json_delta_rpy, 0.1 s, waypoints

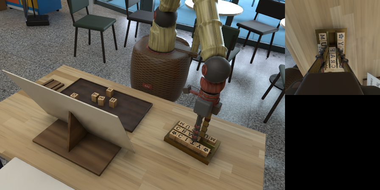R 609 378 63, -1 1 -100, 98 -19 -1, 30. Base. Camera 1265 405 668, -75 -30 -59, -42 90 7

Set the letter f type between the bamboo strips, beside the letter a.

{"arm": {"position": {"x": 0.1, "y": -0.4, "z": 0.4}, "rotation": {"roll": -0.4, "pitch": -0.6, "yaw": 0.0}, "grip": 0.27}, "base": {"forward": 0.4, "left": 0.8, "turn_left": 0.1}}
